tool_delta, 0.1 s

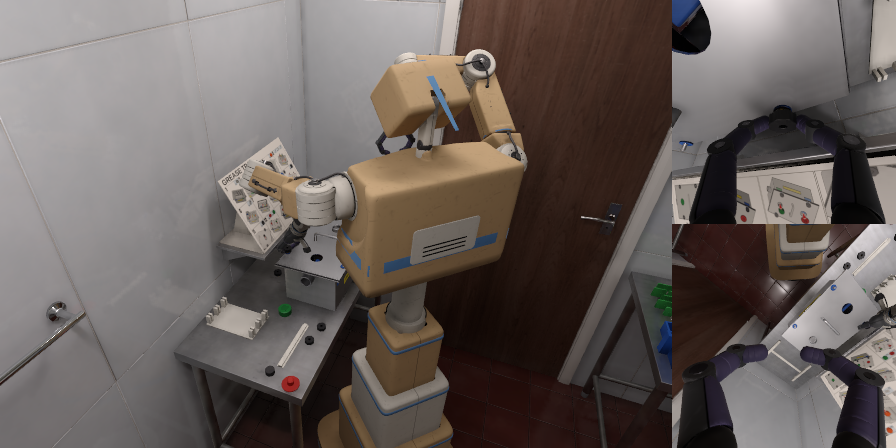R 198 595 1328, 0 100 0, -95 0 -30, 33, tips 0 -25 130, 0 24 130. L -179 964 1295, -34 86 39, -76 1 -65, 26, tips 0 20 145, 0 -22 147. Base. Camera 1173, 0 55 84, 100 0 0

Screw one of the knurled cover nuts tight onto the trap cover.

R500500500500500500499i500500500 L500500499504500506485t500471486i500544473 B500500500
